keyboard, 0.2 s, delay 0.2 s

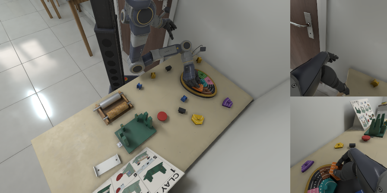R 357 658 472, 67 67 -32, -43 0 -90, 4, tips 16 32 125, 16 57 126, 6 43 70, -9 40 63, -21 39 56. L 224 574 840, 70 69 -19, -26 0 -97, 96, tips 15 12 123, 21 -106 124, 4 -106 125, -13 -107 122, -28 -104 102. Base. Camera 1522, 5 87 50, 100 -5 0

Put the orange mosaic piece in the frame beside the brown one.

R> f2 x4
